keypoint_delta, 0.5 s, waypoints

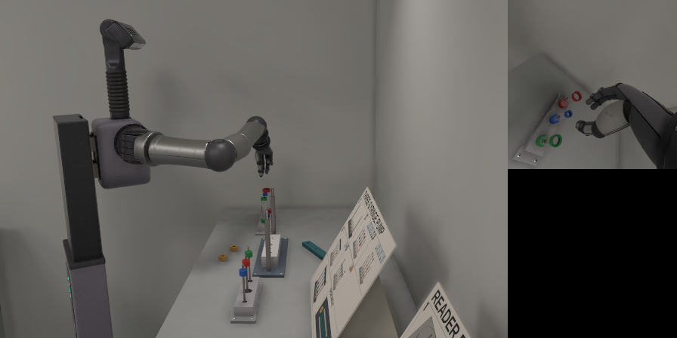R 15 400 1780, 0 100 1, 30 -1 95, 32, tips 13 18 104, 20 62 105, 5 63 105, -9 34 55. Base. Camera 604, -1 21 98, 100 4 0

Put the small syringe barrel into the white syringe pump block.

R507557517504499513493499486t500506499i499496499m500495499r500500500 B500500500
